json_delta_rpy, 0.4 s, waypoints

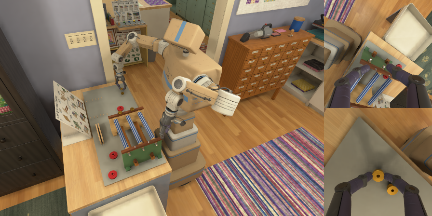R 349 -483 35, 0 0 -100, -63 78 0, 22, tips 0 -19 145, 0 19 146. L 319 352 319, 17 0 -99, 79 60 14, 34, tips 0 26 146, 0 -25 147. Base. Camera 622 923 1116, -32 -65 -69, -91 42 3

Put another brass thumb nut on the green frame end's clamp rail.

{"right": {"position": {"x": 5.6, "y": 30.1, "z": 80.6}, "rotation": {"roll": 0.1, "pitch": -0.1, "yaw": 14.4}, "grip": 0.05, "thumb": {"thumb_x": 0.0, "thumb_y": 12.1, "thumb_z": -4.5}, "index": {"index_x": 0.0, "index_y": -18.6, "index_z": -6.7}}, "left": {"position": {"x": -0.2, "y": 0.5, "z": 0.0}, "rotation": {"roll": -0.6, "pitch": 0.1, "yaw": -0.4}, "index": {"index_x": 0.0, "index_y": 0.1, "index_z": 0.0}}}
